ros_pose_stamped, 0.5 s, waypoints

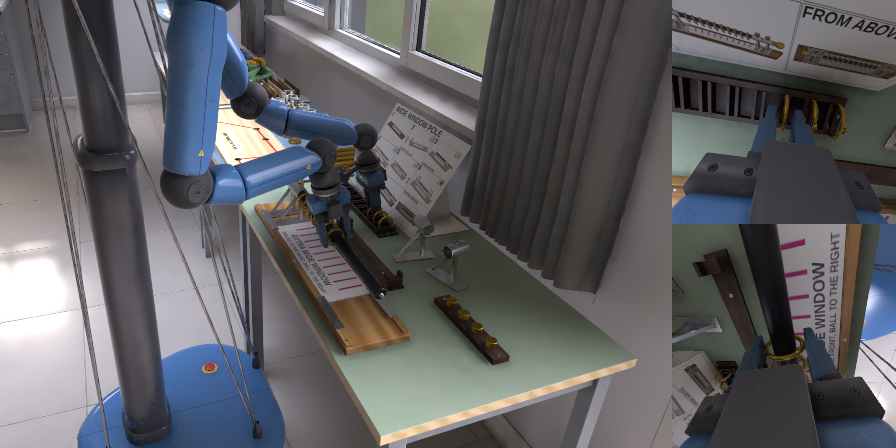R 363 -144 104, 21 1 -98, -98 0 -21, 50. L 579 77 49, 21 0 -98, -1 -100 0, 22. Base. Camera -132 -1263 781, 36 81 -46, 92 -38 4
right_pose: {position: {x: 0.3625, y: -0.1436, z: 0.1036}, orientation: {x: -0.703, y: 0.703, z: -0.070, w: 0.078}}
right_gripper: {position: 0.0501}
left_pose: {position: {x: 0.5788, y: 0.0771, z: 0.0494}, orientation: {x: 0.994, y: -0.002, z: 0.106, w: 0.002}}
left_gripper: {position: 0.0216}
base: {forward: 0.0000, left: 0.0000, turn_left: 0.000}

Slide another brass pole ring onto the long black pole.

right_pose: {position: {x: 0.3623, y: -0.1438, z: 0.1023}, orientation: {x: -0.704, y: 0.703, z: -0.070, w: 0.077}}
right_gripper: {position: 0.0641}
left_pose: {position: {x: 0.5790, y: 0.0770, z: 0.0501}, orientation: {x: 0.995, y: -0.003, z: 0.103, w: -0.001}}
left_gripper: {position: 0.0000}
base: {forward: 0.0000, left: 0.0001, turn_left: 0.000}
